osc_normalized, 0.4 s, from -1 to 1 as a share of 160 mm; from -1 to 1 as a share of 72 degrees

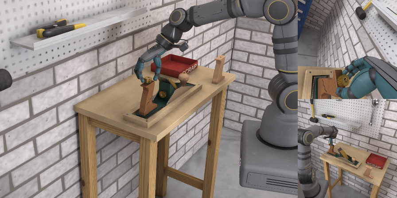R 499 -36 144, -1 0 -100, 92 40 -1, 29, tips 12 19 104, 21 61 105, 5 60 105. Base. Camera 247 1173 669, 18 -88 -44, -98 -22 3

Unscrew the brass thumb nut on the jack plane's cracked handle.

[0.003, 0.004, 0.001, 0.001, -0.002, -0.445, 0.25, 0.000, 0.000, 0.000, -0.006, -0.001, 0.000, 0.000, 0.000, 0.000, 0.000, 0.000, 0.000]
